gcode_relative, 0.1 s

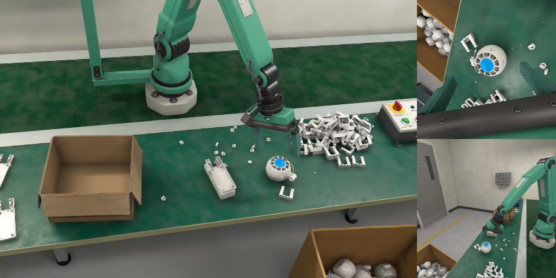R 352 247 99, 33 23 -92, -69 -61 -40, 110. Camera 1070 -160 952, -66 19 -73, 20 98 7

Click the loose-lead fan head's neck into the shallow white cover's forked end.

G91 G1 X4.1 Y2.8 Z-6.4 A-2.1 B2.6 C0.0 S109.9
